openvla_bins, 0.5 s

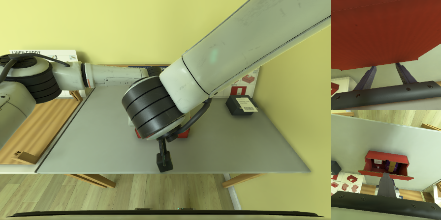R -13 32 392, 0 13 99, -100 0 0, 0. L -37 -43 640, 0 28 96, -100 0 0, 70. Base. Head 0 48. Camera 528, 0 -67 -74

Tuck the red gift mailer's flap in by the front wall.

128 149 177 128 128 129 0 128 124 120 120 128 129 140 128 128 128 128 128
